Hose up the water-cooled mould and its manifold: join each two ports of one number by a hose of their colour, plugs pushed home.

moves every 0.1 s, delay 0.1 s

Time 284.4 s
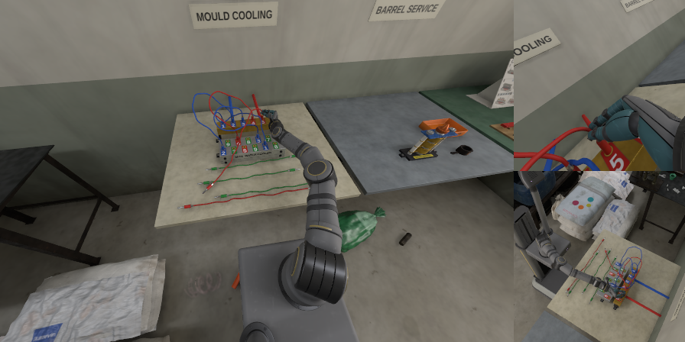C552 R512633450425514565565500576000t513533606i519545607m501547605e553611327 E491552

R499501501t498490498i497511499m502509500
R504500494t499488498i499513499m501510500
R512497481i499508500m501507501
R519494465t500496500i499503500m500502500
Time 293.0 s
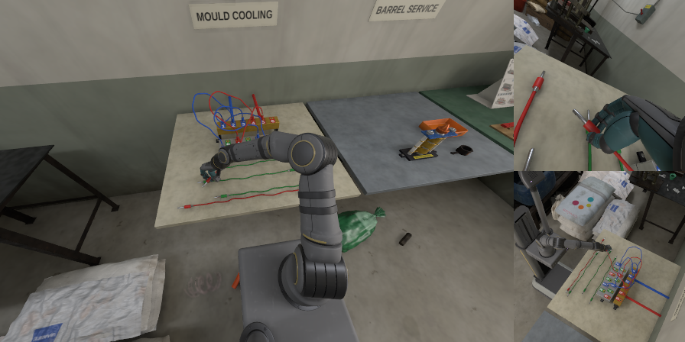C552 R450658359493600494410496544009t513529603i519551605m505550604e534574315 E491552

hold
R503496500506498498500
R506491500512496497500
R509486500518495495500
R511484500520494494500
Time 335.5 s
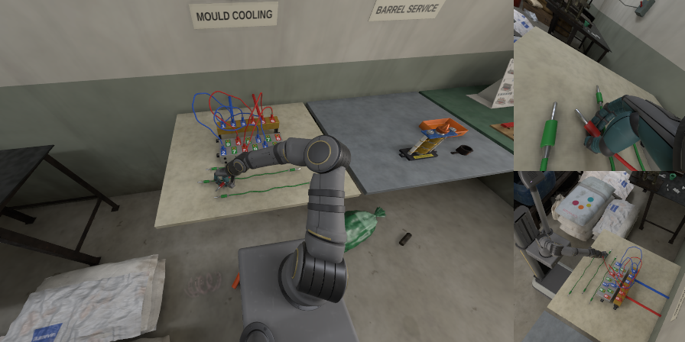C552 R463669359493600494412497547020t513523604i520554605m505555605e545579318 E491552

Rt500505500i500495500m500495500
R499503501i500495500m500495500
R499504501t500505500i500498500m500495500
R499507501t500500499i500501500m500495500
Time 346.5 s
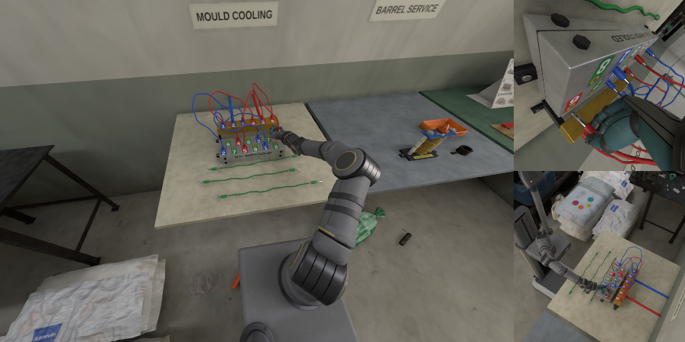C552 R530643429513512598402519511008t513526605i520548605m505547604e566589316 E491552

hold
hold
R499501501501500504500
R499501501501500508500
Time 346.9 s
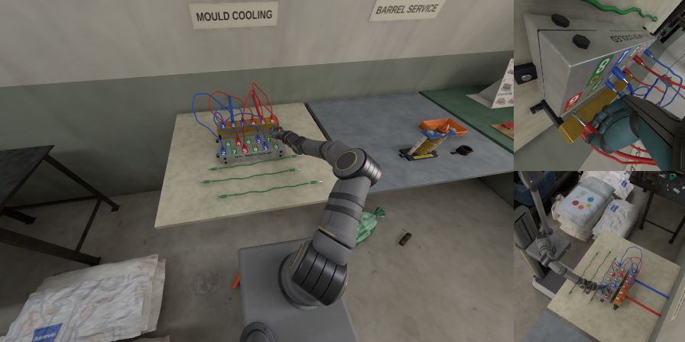C552 R530643429512513598402519510008t513527604i520548605m505547604e567589316 E491552

R500502501501500511500e508512500
R500502501500500510500
R500503501500500507500
R499504501
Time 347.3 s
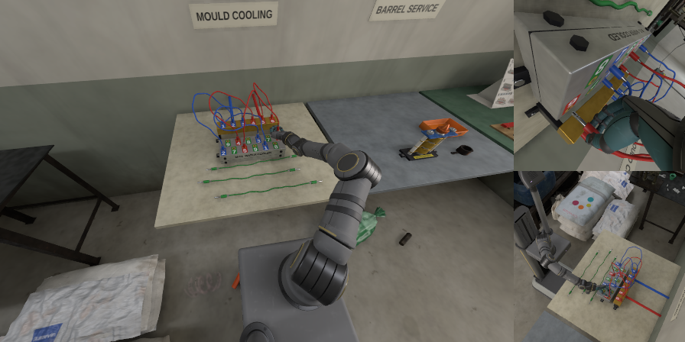C552 R530643429511513599401508510008t513527604i520548605m505547604e569592316 E491552

R499505501
R499506501
R500506501
R500506500
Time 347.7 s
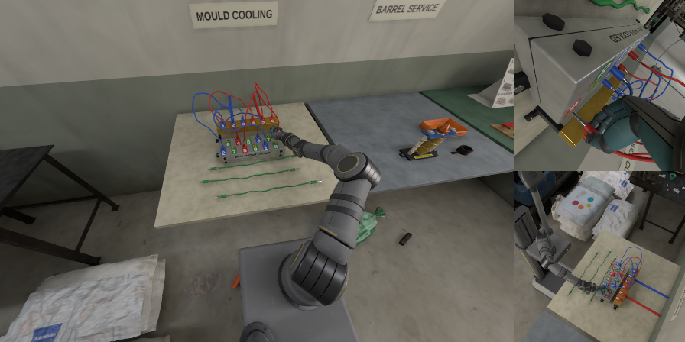C552 R530645429511513599401505510008t513527604i520548605m505547604e569594317 E491552

hold
hold
R499501501
hold
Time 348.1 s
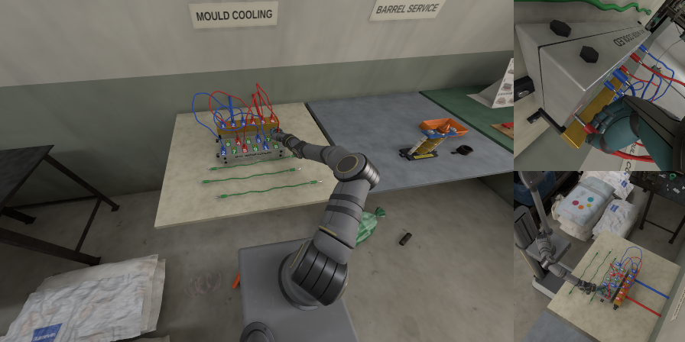C552 R530646429511513599401505510008t513527604i520548605m505547604e569594317 E491552

hold
R499505501t502528487i497486494m499487493
R499509501500501500500t504537480i496481491m499483490
R499512501500502500500t505538478i496481490m499482489
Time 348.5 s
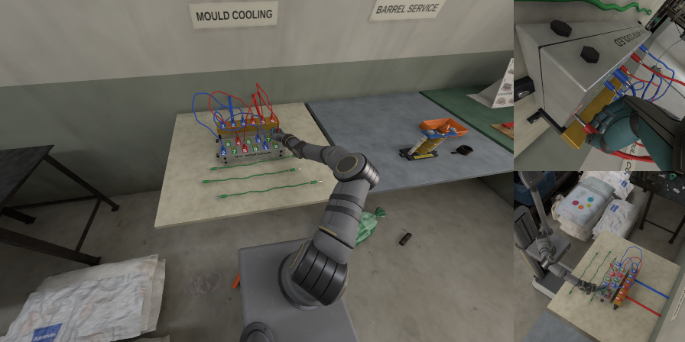C552 R530646429511513599401505510008t513527604i520548605m505547604e569595317 E491552

R499512500t505539478i496479490m500481489
R499511500499502500500
R500509500499501500500
hold
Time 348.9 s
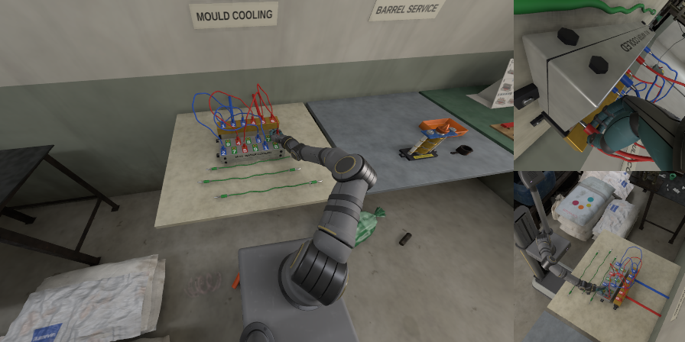C552 R530649430513512598401505512007t511527604i519547605m505547605e569596318 E491552

hold
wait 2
R499501501t505529486i498485493m500486492
R499499501t501509497i499495498m500496498
R500495501500500501500t500499500i499501500m501500500
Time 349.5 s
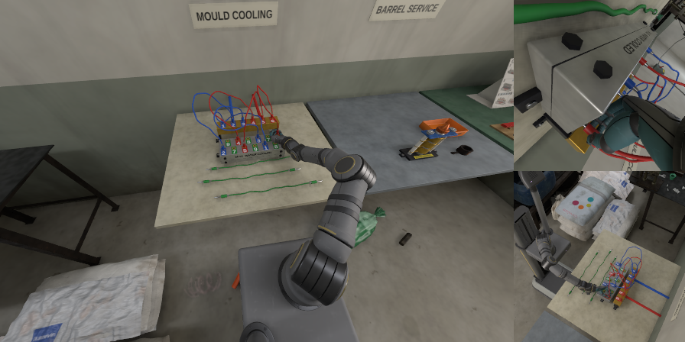C552 R530650430513513598401505512007t511527604i520547606m504547605e569597318 E491552

R501492501500500502500t499499500i498502500m501502500
R501489501t499499500i499502500m501502500
R501487501500501502500t499499500i499502500m500502500
R501489502500501503500t500497499i500505499m501505500
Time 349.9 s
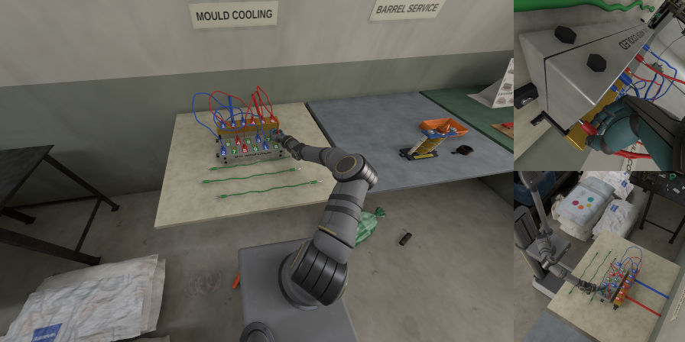C552 R530647430513513598401503512012t512525605i520550606m504549605e569595317 E491552

R502490502t501498500
R501493501500500502500t501500500i501503500
R500496501
Rm500501500
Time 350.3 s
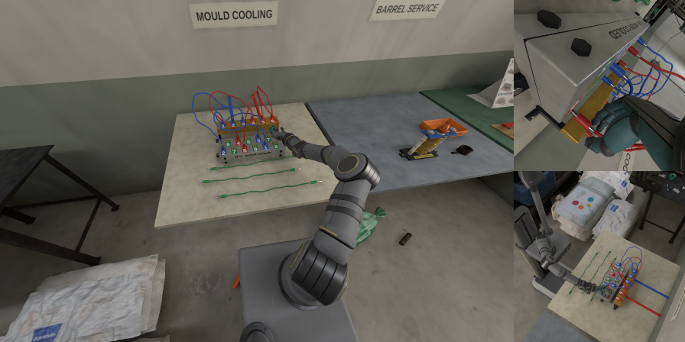C552 R531644430513513598401500513018t512523604i519554605m505553605e569594317 E491552

hold
hold
Rt500503500i500496500m500498500
Rt500505500i500494500m500496500
Rt500505500i500494500
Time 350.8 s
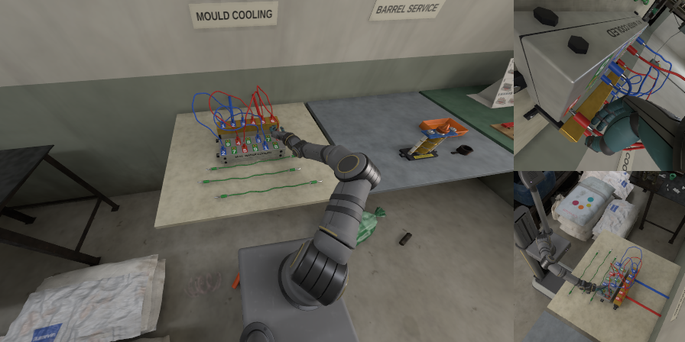C552 R531643430513513598401500513017t512524605i520554606m505554605e569594317 E491552

Rt500505500i500494499m500496500
Rt500505500i500494499m500496500
Rt500505500i500496500m500496500
Rt500505500i500499500m500496500
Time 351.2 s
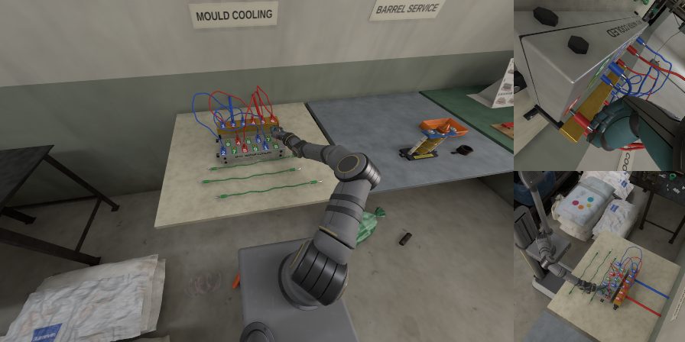C552 R531644430513513598401500513006t512530605i520548605m505549605e569594317 E491552

Rt500506499i499500499m500496500
Rt500507500m500495500
Rt500508499m500494499
Rt500503499i500499500m500494499
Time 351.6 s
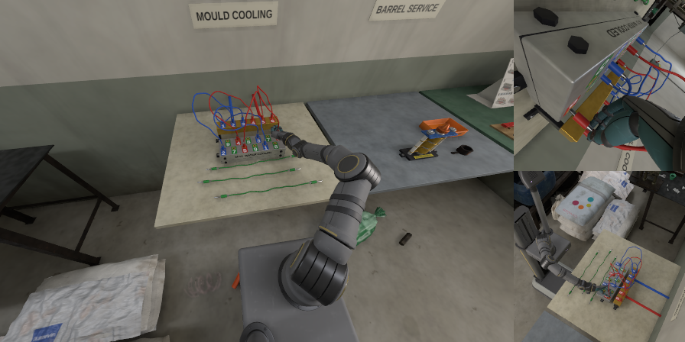C552 R531643430513513598401500513003t512532606i520548605m505546606e569594317 E491552

Rt501512496i500496499m500494497
Rt502522491i499491497m499490494
Rt502526490i498490496m499489493
Rt502525490m499489494
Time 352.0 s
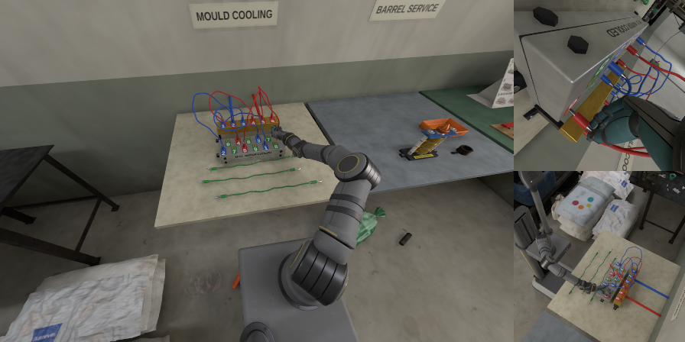C552 R531643430513513598401500513002t513532606i520548605m505546606e569594317 E491552

hold
Rt502525490m499488494
R499503501t503526489
R499505501i497489495m498487493
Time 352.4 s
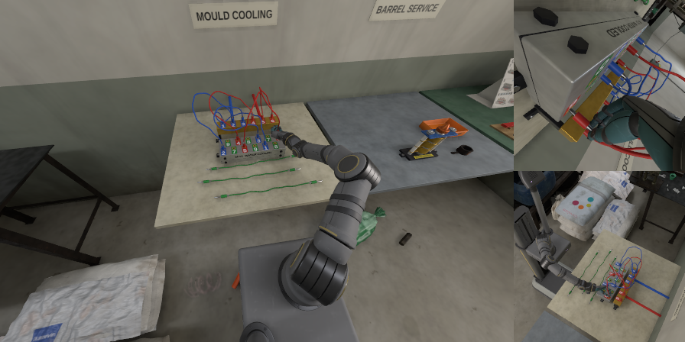C552 R531643430513513598401500513001t513533606i520548606m506546606e569594317 E491552

R499511501t503530486i497486494m497486492
R500517501t504533483i497485494m497484491
R500522501t505537480i497483493m499482489e503516504
R500526500t506540476i496482491m498480488e503517504
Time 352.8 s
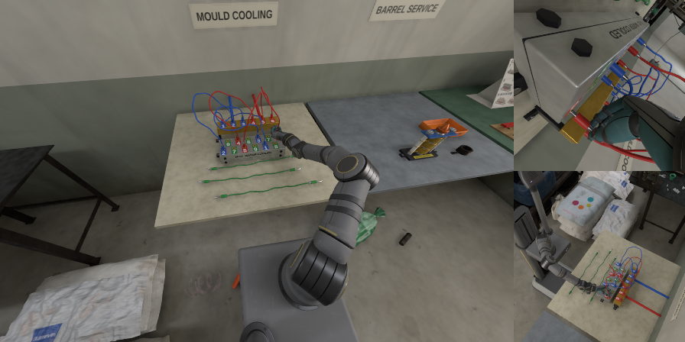C552 R531644430513512598401500513001t512533606i521548605m505546606e569595318 E491552

R501526500t506542473i495481490m497480487e503515503
Rt507542474e500507502
Ri497479490
hold
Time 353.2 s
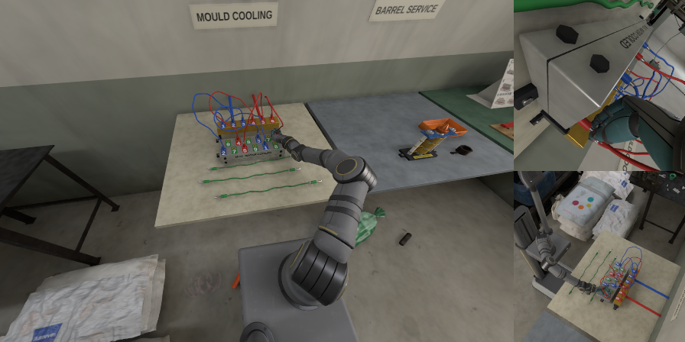C552 R531648431513511599401499513000t511534605i518549606m505544605e570598319 E491552

hold
Ri496481490
hold
R500514501
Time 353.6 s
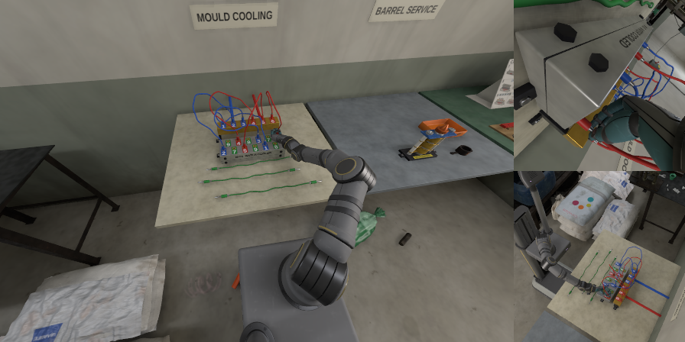C552 R531648431513511599401499513000t511534605i520547605m505544605e570598319 E491552

R500510501
R500506501
R501502501
R501498501
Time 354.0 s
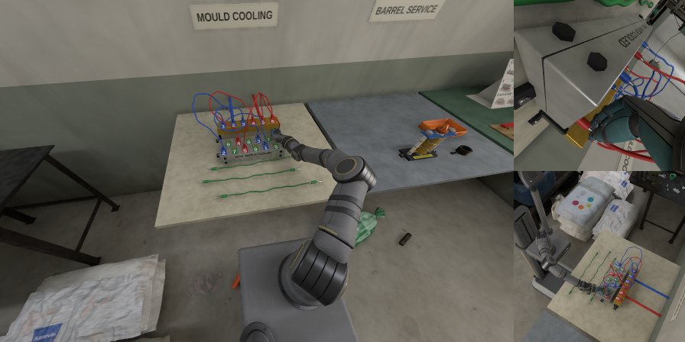C552 R531648431513512598401499513000t511534605i520547605m505544605e570598319 E491552

R501497501i495482491
hold
R501498501
hold
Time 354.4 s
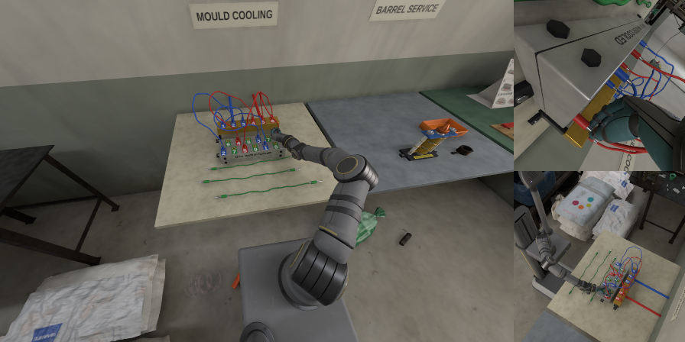C552 R531647430513514598401500513000t512535605i521546605m505545605e570596317 E491552

hold
hold
R500499501t507539476i495483492m498481489
Rt505527485i496490495m499488493
R499500501t502504496i498502499m500502498
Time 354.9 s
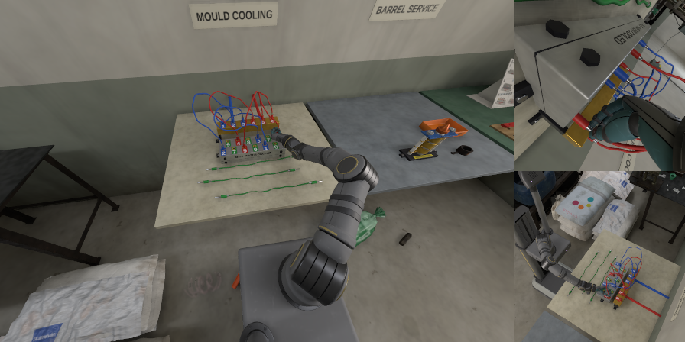C552 R531647430513514598401500513000t511536605i520546605m505545605e570596317 E491552

R499500498t502488499i501509500m501510500
R501497485t503486500i501510501m502512501
R505494469t501485500i501509501m502511501
R514492454t500493500i500504500m501504500
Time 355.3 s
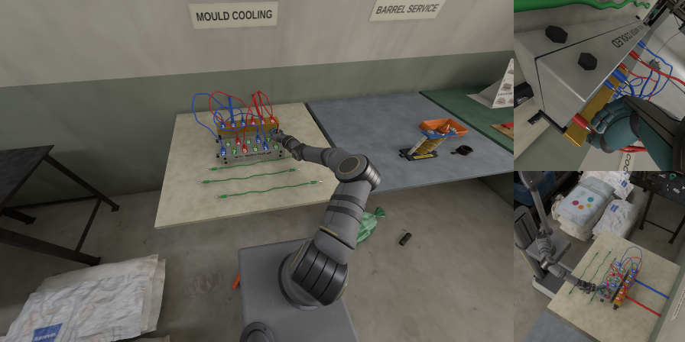C552 R531646427513513598401500513016t513526604i520555605m505555605e570595317 E491552

R521491446t500498500i500501500e523467464
R526492441498501500500t500501500i500499500m500499500e521466459
R527493442496503501500e516466458
R522497456491506502500t500501500
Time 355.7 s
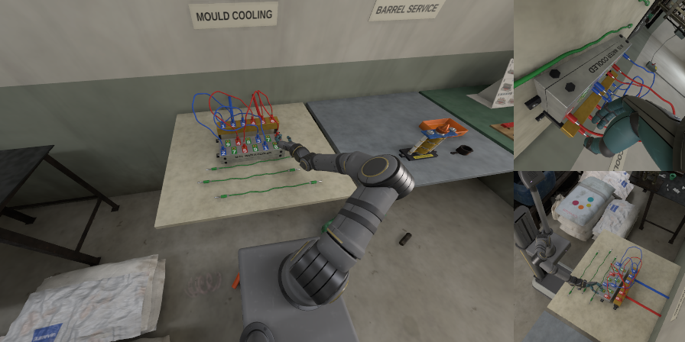C552 R538643409514514598401500514023t513521604i520557605m506557605e577584306 E491552

R516502473485509503500
R509505489482511504500
R505507498480513504500
R503508502481514505500
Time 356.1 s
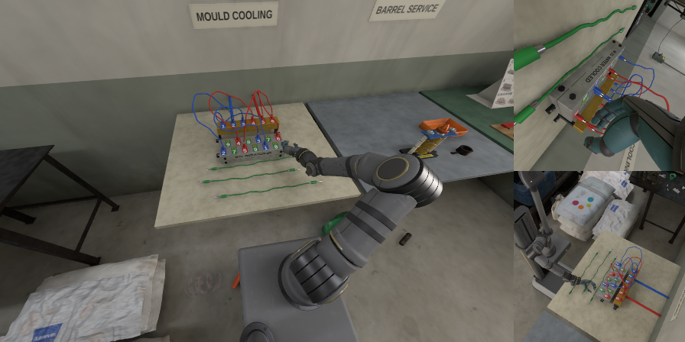C552 R544644399523531592403500524022t513522604i520556605m506557605e577574296 E491552

R502508505481514506500
R502508505483514508500
R502508505484515509500
R502508505485515510500
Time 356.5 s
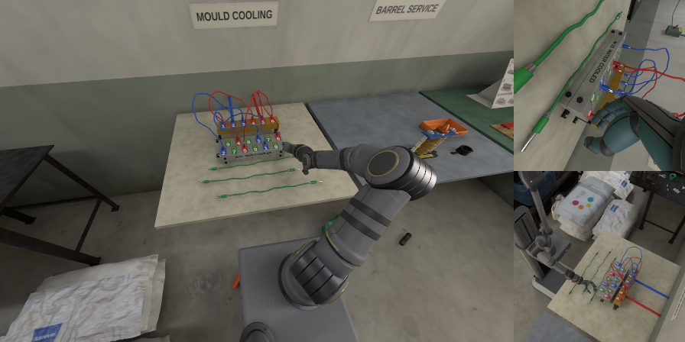C552 R546648400534552579408499540022t513522604i520556605m506557605e571569297 E491552

R502508505485516511500
R503507505487516512500
R502507505487516512500
R503507505488516512500
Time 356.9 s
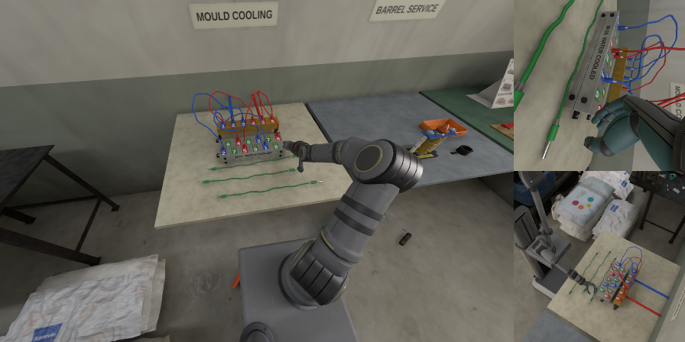C552 R547651401539568561418496557022t513522604i520556605m506557605e565567300 E491552

R502507506489517512500
R503507505489517513500
R503506505490517513500
R504506505490517514500
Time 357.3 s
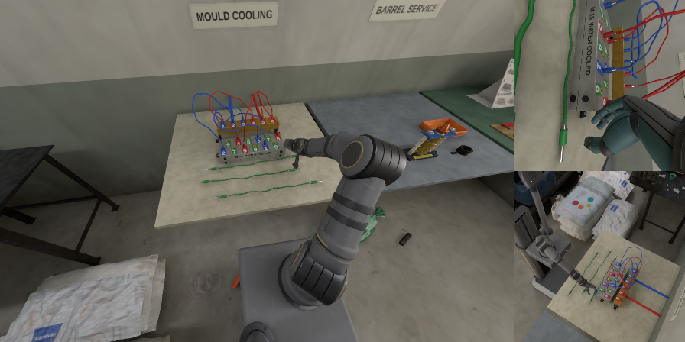C552 R548654402538582543432493573022t513522604i520556605m506557605e559567303 E491552

R503507505490517514500
R503507505491517514500
R503507505491516514500
R504507504491516514500
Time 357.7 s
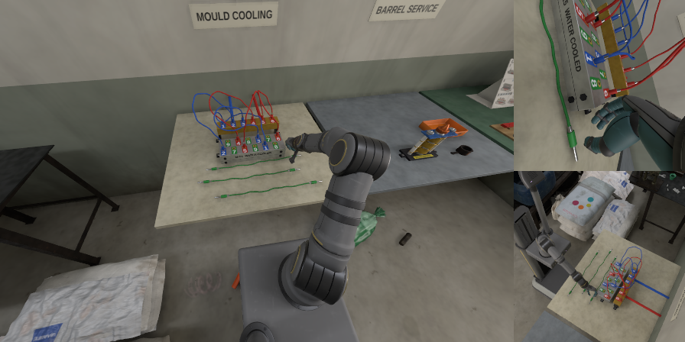C552 R549656403530592526449492586022t513522604i520556605m506557605e554567306 E491552

R504507504491516513500
R503506504492515512500
R502505504494512510500
R502503503496508506500
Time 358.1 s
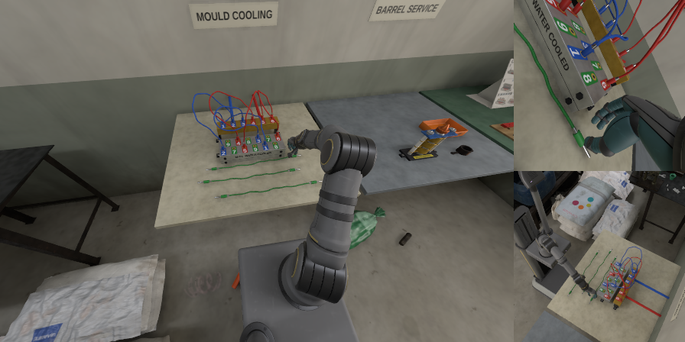C552 R550659403519597512467495594022t513522604i520556605m506557605e550569309 E491552

R501502501498504503500
hold
hold
hold
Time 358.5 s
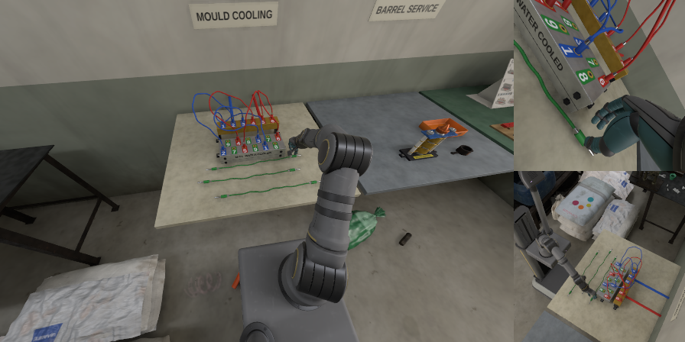C552 R550659403515598509472496596022t513522604i520556605m506557605e549570310 E491552

R501513502500498500500
R503526504500496500500
R504532504
R502528503
R500518501
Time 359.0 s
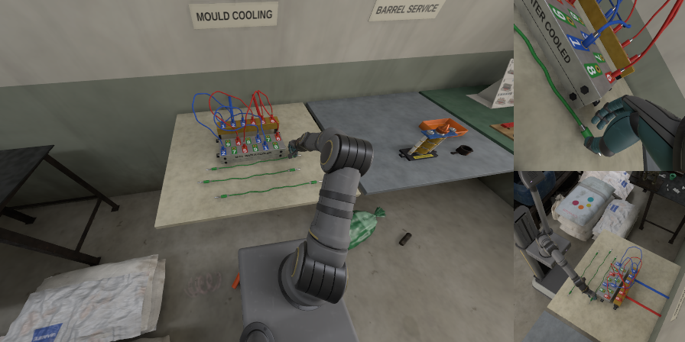C552 R551666404515598509469496595022t513522604i520556605m506557605e552574313 E491552

R500510500
hold
Ri500499500
Rt500506499i499496499m499497499
Rt501512497i499494498m499495498
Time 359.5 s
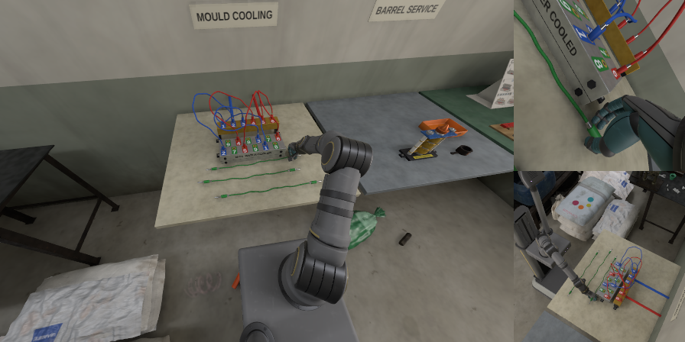C552 R552669405515598510469495595022t513522604i520556605m506557605e554576314 E491552

Rt501515496i499492498m499494498
Rt502515495i499493498m500494498
Rt502516494i499491498m500493498
hold
